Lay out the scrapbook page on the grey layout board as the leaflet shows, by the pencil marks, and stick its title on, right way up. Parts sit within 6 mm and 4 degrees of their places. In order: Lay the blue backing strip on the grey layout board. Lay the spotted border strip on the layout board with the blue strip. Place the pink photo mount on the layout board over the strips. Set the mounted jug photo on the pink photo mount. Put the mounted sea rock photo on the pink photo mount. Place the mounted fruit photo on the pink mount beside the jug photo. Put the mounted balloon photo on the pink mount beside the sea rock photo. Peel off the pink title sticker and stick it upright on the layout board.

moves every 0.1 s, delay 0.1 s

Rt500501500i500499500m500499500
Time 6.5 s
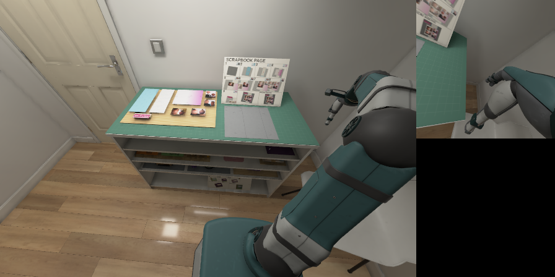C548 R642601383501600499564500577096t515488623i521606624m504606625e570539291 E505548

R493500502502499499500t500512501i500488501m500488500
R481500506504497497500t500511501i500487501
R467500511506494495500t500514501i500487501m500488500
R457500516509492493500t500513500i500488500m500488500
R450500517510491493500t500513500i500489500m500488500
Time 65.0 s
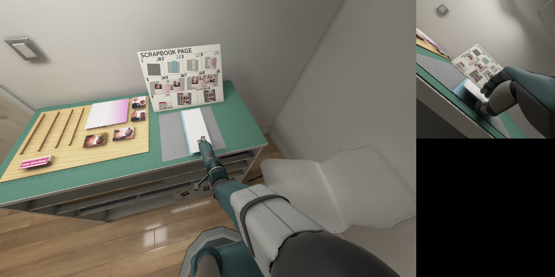C555 R492635338480574564479433571022t515527624i521564625m504564625e525539242 E577555

R502499492493500498500
R502499492493500498500
R502497492495500498500
R503492490t500502500
R502485495500500500500
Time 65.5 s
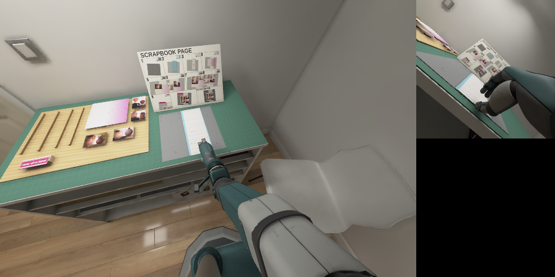C555 R493634334483580557476441577022t515528624i521564625m504564625e527536236 E577555

R500479504501500501500
R497477519502501501500
R494479535502501501500
R493483546502501500500
R492487550503501500500
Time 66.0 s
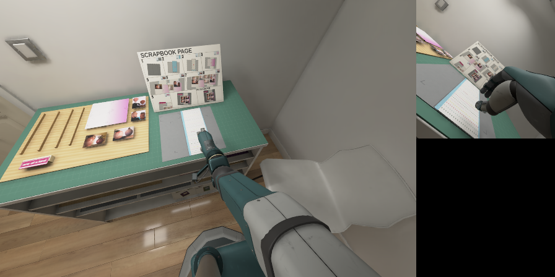C555 R492624343482579559478439576020t515529624i521564625m504564625e528535233 E577555

R492490551503501501500
R492493552503501501500
R493495551503501501500
R493496550503501501500
R494497544503501501500
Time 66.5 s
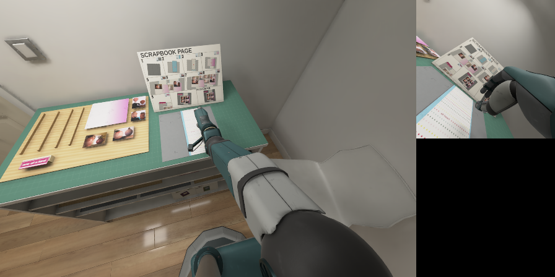C555 R487619373483576563480435573020t515529624i521564625m504564625e524546252 E577555

R495498534
R497499520
R499499508
hold
R501500500501500500500
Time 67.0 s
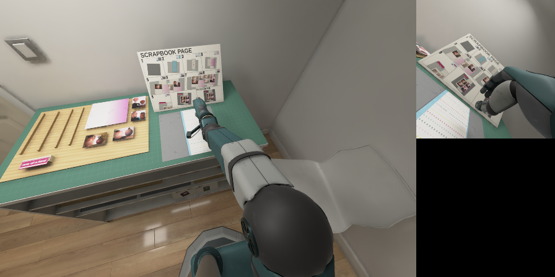C555 R486619383483575564481434572020t515529624i521564625m504564625e523551258 E577555

hold
hold
B497500499
B489500497
B476500494
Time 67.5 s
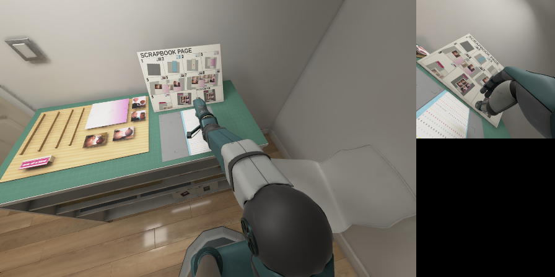C555 R486619383483575564481433572020t515529624i521564625m504564625e522551258 E577555

B464500491
B453500488
B445501486
B439501484
B435501484
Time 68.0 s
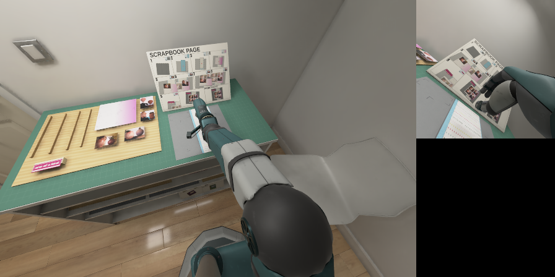C555 R486619383483575564481433572020t515529624i521564625m504564625e523551258 E577555

B435501485
B438501485
B443501486
B450501488
B460500490
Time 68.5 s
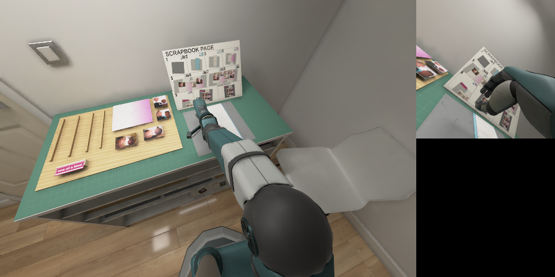C555 R486619383483575565481433572020t515529624i521564625m504564625e523551258 E577555

B471500494
B484500496
B492500498
B490500502
B478500505
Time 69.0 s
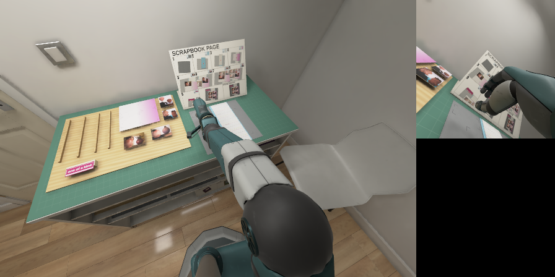C555 R486619383483575564481433572020t515529624i521564625m504564625e523551258 E577555

B465500508
B454500510
B446499513
B439499514
B436499513
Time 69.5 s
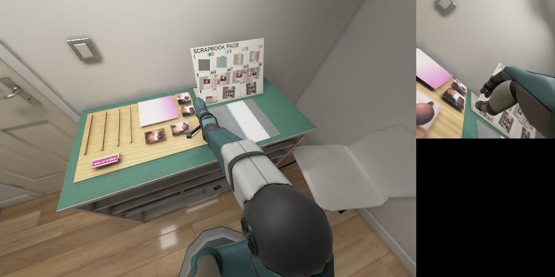C555 R486619383483575564481433572020t515529624i521564625m504564625e523551258 E577555

B435499513
B437499514
B441499512
B449500510
B459500508
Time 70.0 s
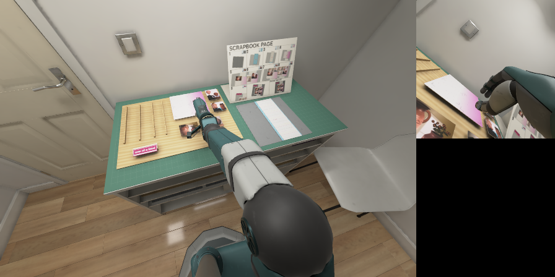C555 R486619383483575565481433572020t515529624i521564625m504564625e523551258 E577555

B470500507
B482500505
hold
hold
hold
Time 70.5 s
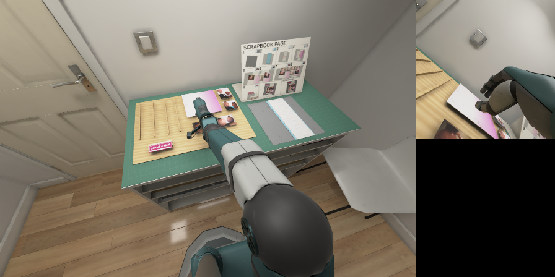C555 R486619383483575565481433572020t515529624i521564625m504564625e523551258 E577555

hold
R497500501499498493500t500496500i501504500m500504500
R496501503499496486500t500484500i501515500m500516500
R494501504499495482500i500515500m500516500
R493501504499494482500i500511500
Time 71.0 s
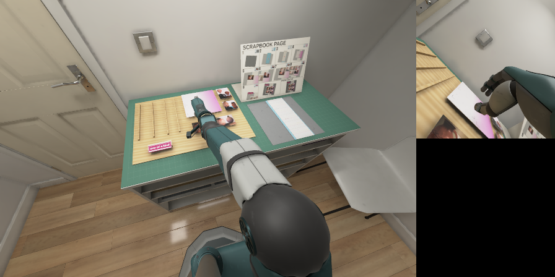C555 R485619384493577563467439572043t515518624i521576625m504576625e522552258 E577555

R493501504499494482500
R493501504499493482500
R493502504499493482500
R494503504498493483500
R494503504499493483500
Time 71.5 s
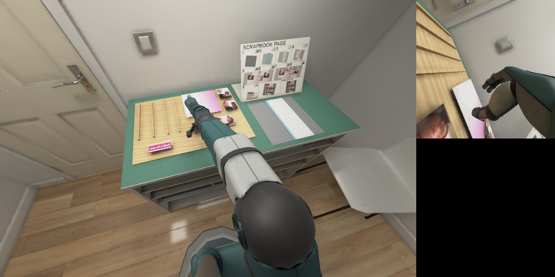C555 R482620387510578562442454568052t515514624i521580625m504580625e520553260 E577555

R494503503499492483500
R494504503499491483500
R494505504499491483500
R493505504499491483500
R493506503499491484500
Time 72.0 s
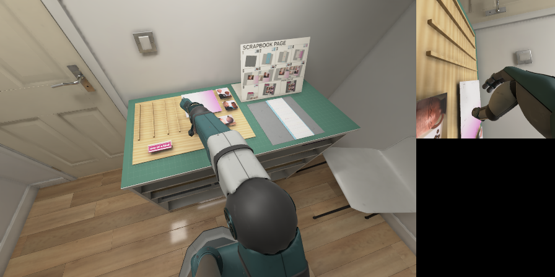C555 R479623389526573563420480556052t515514624i521580625m504580625e517558263 E577555

R494507503499490484500
R495509503499490484500
R495512504499490484500
R495515503499490485500
R496516502500493490500
